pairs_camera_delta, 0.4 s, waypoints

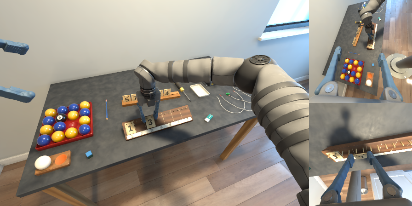R -25 71 683, 1 74 68, 94 -23 24, 44. L -305 -74 318, 49 9 87, 38 87 -30, 124. Camera 610, 0 -72 -70

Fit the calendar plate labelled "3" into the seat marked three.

R: position x=+0 y=+1 z=+4 rotation rx=+1.1 ry=-0.8 rz=+0.1 grip=-4 | L: position x=+0 y=+0 z=+0
